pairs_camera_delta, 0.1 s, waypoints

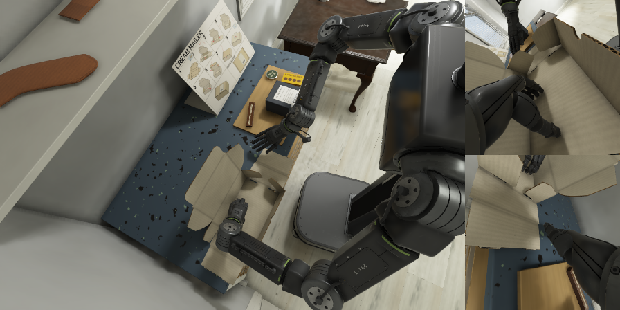R 174 -53 1022, 9 20 98, -93 38 1, 24, tips 46 87 63, 22 119 84, 4 129 86, -15 121 82, -33 103 72. L 37 231 934, 7 38 92, -28 90 -34, 71, tips 13 2 105, 18 -82 105, 3 -81 105, -10 -81 102, -23 -81 89. Base. Camera 1759, -14 -40 -91

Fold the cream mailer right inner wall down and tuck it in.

R: position x=+10 y=+4 z=-3 rotation rx=+0.0 ry=+0.1 rz=+0.0 grip=+1 thumb thumb_x=+0 thumb_y=+0 thumb_z=-1 index index_x=+0 index_y=+2 index_z=-3 middle middle_x=+0 middle_y=-1 middle_z=+0 ring ring_x=+0 ring_y=+1 ring_z=-1 little little_x=+0 little_y=+0 little_z=+0 | L: position x=+1 y=+3 z=+7 rotation rx=-0.4 ry=+0.1 rz=-0.4 grip=-1 thumb thumb_x=+0 thumb_y=-2 thumb_z=+0 index index_x=+0 index_y=+2 index_z=+0 middle middle_x=+0 middle_y=-2 middle_z=+1 ring ring_x=+0 ring_y=+0 ring_z=+0 little little_x=-1 little_y=-1 little_z=-1 | base forward=+0 left=+0 turn_left=+0.0
